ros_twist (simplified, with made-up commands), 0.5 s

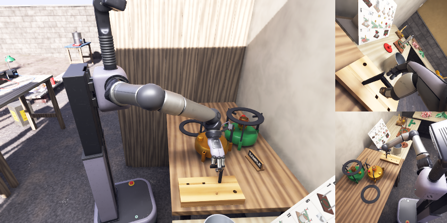R 416 -474 141, 0 -1 -100, -23 -97 1, 31, tips 13 18 105, 20 61 106, 5 61 105, -8 34 55. Base. Camera 67 -952 697, 25 84 -48, 96 -28 -1

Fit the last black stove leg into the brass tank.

twist: {linear: {x: 0.002, y: 0.000, z: 0.000}, angular: {x: 0.00, y: 0.00, z: 0.00}}
gripper: {position: 0.031}
thumb: {thumb_x: 0.000, thumb_y: 0.000, thumb_z: 0.000}
index: {index_x: 0.000, index_y: 0.000, index_z: 0.000}
middle: {middle_x: 0.000, middle_y: 0.000, middle_z: 0.000}
ring: {ring_x: 0.000, ring_y: 0.000, ring_z: 0.000}
cmd_vel: {linear: {x: 0.000, y: 0.000}, angular: {z: 0.000}}
